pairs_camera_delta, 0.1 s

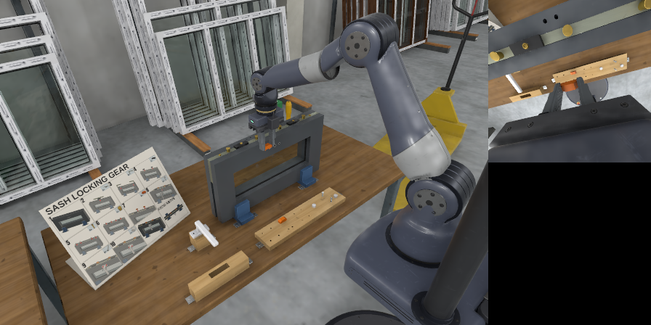R 77 -61 1082, 6 82 57, 80 -38 46, 31. Base. Camera 1629, -6 -82 -57

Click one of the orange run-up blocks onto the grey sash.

position x=-30 y=-33 z=+27 rotation rx=+0.1 ry=+0.0 rz=+0.0 grip=-29 | base forward=+0 left=+0 turn_left=+0.0
